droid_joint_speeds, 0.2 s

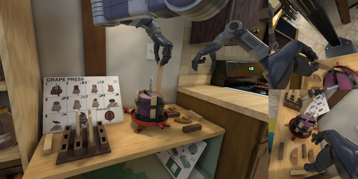R joints 67 57 -56 116 85 -98 -22, 388 -210 343, 0 0 -100, 50 87 0, 69, tips 15 4 124, 24 89 126, 6 88 125, -10 40 66, -21 39 59. L joints 20 94 -82 73 128 -107 -99, 409 58 371, 0 0 -100, 94 33 0, 7, tips 15 -34 124, 24 -56 125, 7 -56 125, -10 -43 56, -22 -42 50. Torso joints 660. Base. Camera -131 421 383, 90 -38 -23, -38 -92 4

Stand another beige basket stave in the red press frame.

[0.00, -0.01, -0.01, 0.01, -0.02, 0.01, 0.00, 0.28, 0.000, 0.000, 0.000, 0.000, 0.000, 0.000, 0.000, 0.000, 0.000, 0.000, 0.000, 0.000, 0.000, 0.000, 0.000, -0.29, -0.13, -0.09, -0.22, -0.16, -0.04, -0.25, 1.00, 0.000, 0.000, 0.000, 0.000, 0.000, 0.000, 0.000, 0.000, 0.000, 0.000, 0.000, 0.000, 0.000, 0.000, 0.000, 0.005, 0.000, 0.000, 0.00]
